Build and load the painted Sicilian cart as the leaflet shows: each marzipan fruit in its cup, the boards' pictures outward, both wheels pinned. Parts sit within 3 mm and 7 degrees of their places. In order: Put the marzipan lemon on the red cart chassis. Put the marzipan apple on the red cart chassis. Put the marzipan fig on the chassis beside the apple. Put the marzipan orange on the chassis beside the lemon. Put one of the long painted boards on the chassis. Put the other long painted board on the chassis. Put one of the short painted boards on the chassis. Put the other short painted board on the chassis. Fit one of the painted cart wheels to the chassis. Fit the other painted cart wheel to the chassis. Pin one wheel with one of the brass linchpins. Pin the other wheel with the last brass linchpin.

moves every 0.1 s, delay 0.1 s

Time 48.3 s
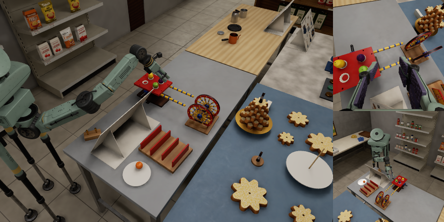C545 R502717533552582525554492416052e407710469

R502495444494503498500
R500497444494503498500e498500461
R498500444494504499500e496502462
R496504444494504500500
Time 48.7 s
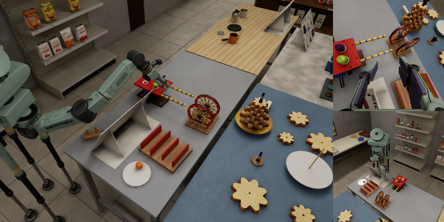C545 R502716509555582515549483415052e406710452

R494506445494503500500
R492508445495503501500
R490510447496503501500
R488513448497502501500
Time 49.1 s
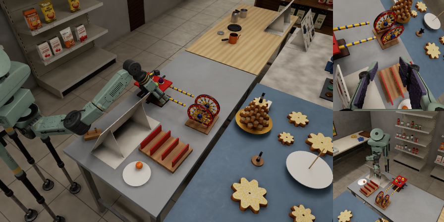C545 R499719486555583507545476414052e401711434

R486516449498502502500
R483518450499502503500
R481520451500501503500e482518461
R480522454502501503500
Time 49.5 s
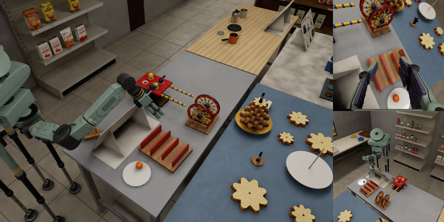C545 R492726464554584504544476414052e393717416

R479526454503500504500
R478528456504499504500
R477529460506499504500
R476531462507499504500
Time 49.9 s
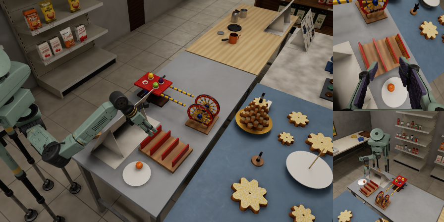C545 R482738446550586510545483412052e382727400

R476534464507498504500
R477537467507498503500
R478539470507498503500
R481540476506498502500
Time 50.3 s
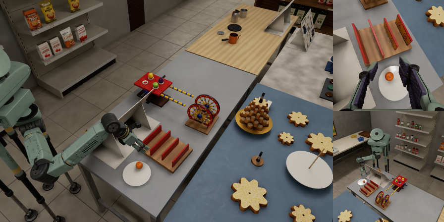C545 R472753431546587520548495413052e370742388

R486537483505499501500
R491531491504499501500
R496521496
R499510498
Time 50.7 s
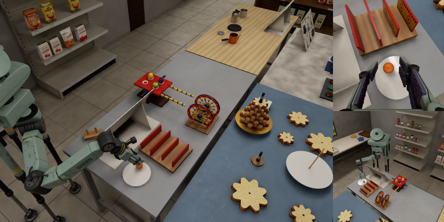C545 R468766426545586526550500413052e363752385

hold
R500500500
hold
R500501500
R500506500e501507501
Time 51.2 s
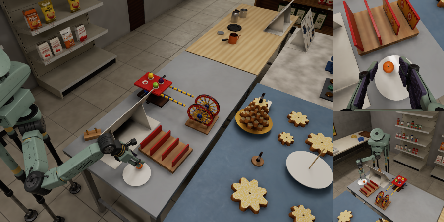C545 R468767426545586525550500413052e363753385

R500511500
R500516501
R500519500
R500520500
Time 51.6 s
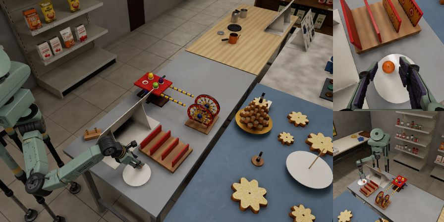C545 R468773426545586525550500413052e362757385

R500519500
R500516500
R500512500
R500507500
